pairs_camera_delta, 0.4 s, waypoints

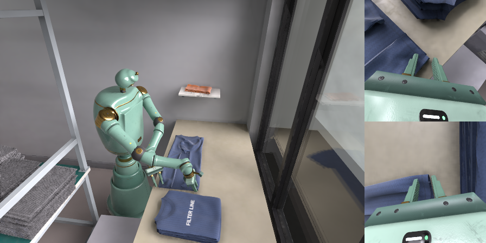R 89 436 1428, 35 81 48, -14 55 -82, 32. L -158 421 1463, 35 93 -12, -88 29 -37, 36. Base. Camera 1877, 1 -88 -47

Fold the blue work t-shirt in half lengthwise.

R: position x=+0 y=+0 z=+0 rotation rx=-0.8 ry=-0.2 rz=+0.4 | L: position x=+0 y=+4 z=+2 | base forward=+1 left=+0 turn_left=+0.0
